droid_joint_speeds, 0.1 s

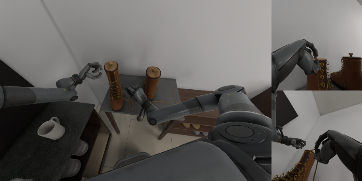R joints 42 64 -91 124 84 75 -40, 499 -66 208, 82 57 -7, 7 1 100, 0, tips 17 39 108, 24 52 110, 6 45 65, -13 42 58. L joints 89 58 -123 92 76 59 52, 636 61 264, 5 -92 -38, -61 27 -75, 3, tips 18 -33 107, 25 -60 109, 6 -44 75, -13 -40 67. Torso joints 634. Base. Camera 125 -21 630, 62 -17 -76, -27 -96 0

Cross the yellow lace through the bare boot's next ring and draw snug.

[-0.20, -0.41, 0.21, -0.21, 0.42, 0.28, 0.09, 1.00, 0.000, 0.000, 0.000, 0.000, 0.000, 0.000, 0.000, 0.000, 0.000, 0.000, 0.000, 0.000, -0.08, -0.04, -0.11, -0.11, 0.01, 0.13, 0.00, 0.97, 0.000, 0.000, 0.000, 0.000, 0.000, 0.000, 0.000, 0.000, 0.000, 0.000, 0.000, 0.000, 0.002, 0.000, 0.000, 0.00]
